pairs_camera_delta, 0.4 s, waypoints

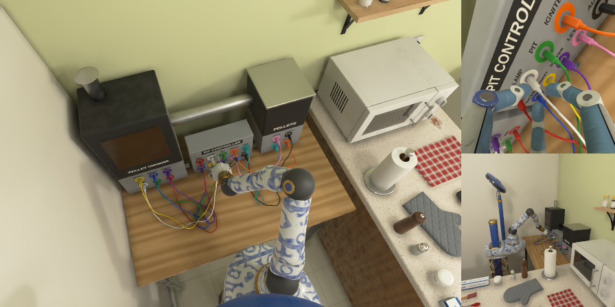R -63 51 1331, -25 -30 92, 22 91 36, 24, tips 0 -20 147, 18 10 147, -17 10 146. Base. Camera 1335, -1 -49 -87

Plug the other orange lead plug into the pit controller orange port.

position x=+154 y=+18 z=-46 rotation rx=-5.5 ry=+1.6 rz=-0.8 thumb thumb_x=+0 thumb_y=+1 thumb_z=+0 index index_x=+0 index_y=+0 index_z=+0 middle middle_x=+0 middle_y=+0 middle_z=+0 | base forward=+0 left=+0 turn_left=+0.0
